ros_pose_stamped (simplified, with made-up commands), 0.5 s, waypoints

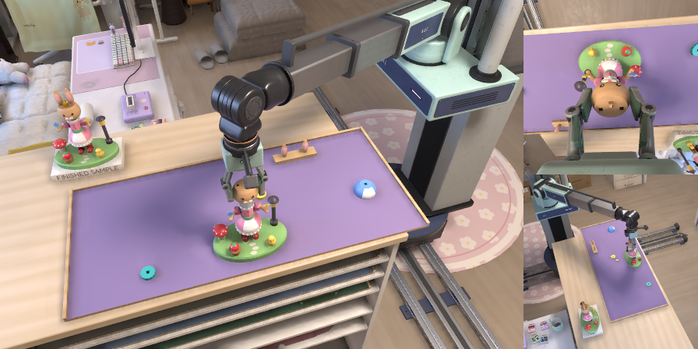R 764 449 1013, 1 0 -100, 100 -4 1, 54. Base. Camera 879 1042 1669, -17 -68 -71, -96 29 -4
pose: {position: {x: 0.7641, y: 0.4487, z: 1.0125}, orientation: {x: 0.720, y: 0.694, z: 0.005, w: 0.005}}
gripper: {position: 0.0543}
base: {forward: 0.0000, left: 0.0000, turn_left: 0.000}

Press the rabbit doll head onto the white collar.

pose: {position: {x: 0.7642, y: 0.4487, z: 1.0028}, orientation: {x: 0.720, y: 0.694, z: 0.005, w: 0.005}}
gripper: {position: 0.0445}
base: {forward: -0.0002, left: 0.0009, turn_left: 0.000}
